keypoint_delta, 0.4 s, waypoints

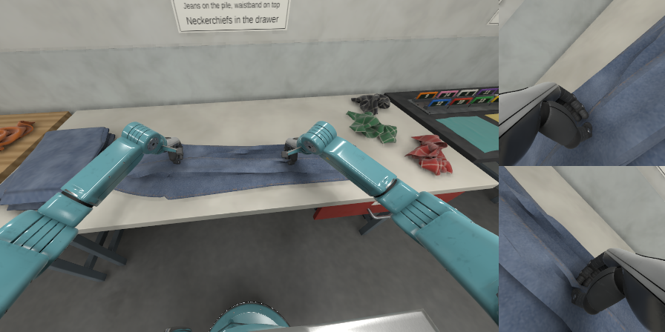R 155 486 464, 0 100 0, -11 0 99, 13, tips 17 38 120, 20 63 123, 4 70 124. L -275 486 467, 0 100 0, 6 0 -100, 12, tips 17 -39 119, 21 -63 122, 4 -70 123. Base. Head -6 48. Camera 1328, 0 74 67, 100 0 0

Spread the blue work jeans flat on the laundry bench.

R500500496500501507502501492t499502501i500495500m500493499 L500500496501500486500500513t499512505i500494503m500501502 B500500500
